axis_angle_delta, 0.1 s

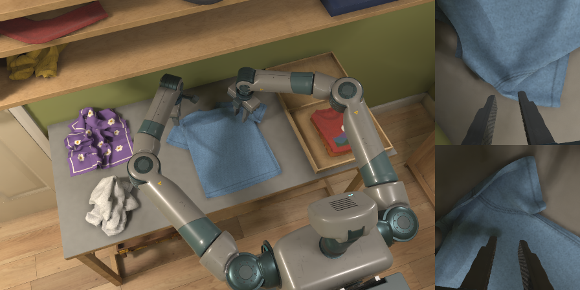R 705 19 873, 8 1 -100, -88 -46 -8, 34. L 780 272 862, 11 -1 -99, -92 38 -10, 34. Base. Camera -106 368 2191, 47 -14 -87, -30 -95 -1

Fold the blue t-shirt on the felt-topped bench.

right position: -6.2 2.6 0.2; rotation: -0.06 0.20 0.98 12.3
left position: -1.0 0.7 0.0; rotation: 0.13 0.15 -0.98 9.2
base: 0.0 0.0 0.0
